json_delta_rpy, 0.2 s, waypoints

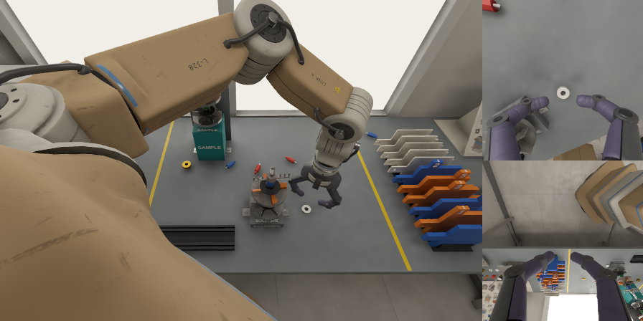R 352 -299 312, 18 18 -97, -71 70 0, 24, tips 0 -21 146, 0 20 147. L 432 175 43, 0 0 -100, 31 -95 0, 39, tips 0 28 130, 0 -27 131. Base. Head 48 50. Camera 70 56 609, 43 48 -77, 74 -67 0

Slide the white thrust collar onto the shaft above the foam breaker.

{"right": {"thumb": {"thumb_x": 0.0, "thumb_y": -0.6, "thumb_z": 0.0}, "index": {"index_x": 0.0, "index_y": 0.1, "index_z": -0.1}}, "left": {"position": {"x": -5.2, "y": -0.6, "z": -13.2}, "thumb": {"thumb_x": 0.0, "thumb_y": -0.1, "thumb_z": 0.0}, "index": {"index_x": 0.0, "index_y": -0.7, "index_z": -0.1}}, "base": {"forward": -0.3, "left": -0.1, "turn_left": 0.0}}
